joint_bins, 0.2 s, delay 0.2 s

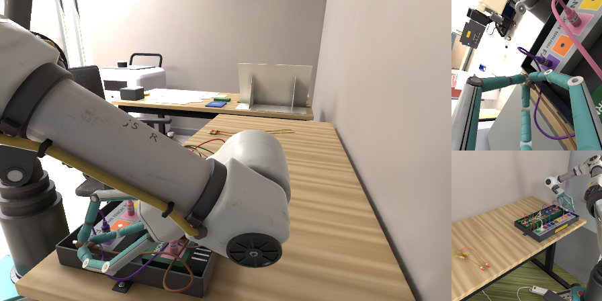R joints 53 110 -73 92 -54 111 -161, 159 -496 62, -64 56 -53, 40 -35 -85, 9, tips 0 -9 198, 11 4 199, -11 5 199. Torso joints 153. Base. Camera 187 -887 346, 44 82 -36, 89 -46 2

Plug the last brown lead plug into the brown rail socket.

128 127 127 127 128 127 128 13 128 128 128 128 128 128 128 128 128 128 128 128 128
